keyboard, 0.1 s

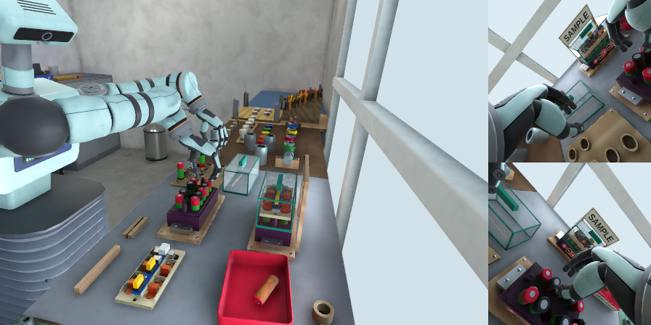R -87 314 660, -1 100 0, 98 1 -20, 26, tips 13 20 105, 20 58 105, 5 59 105. L -83 292 835, 0 100 0, -98 0 19, 26, tips 12 -20 105, 20 -58 106, 5 -59 105. Base. Camera 426, 2 38 92, 100 -5 0

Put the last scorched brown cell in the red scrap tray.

R> f3 L> s1 x1
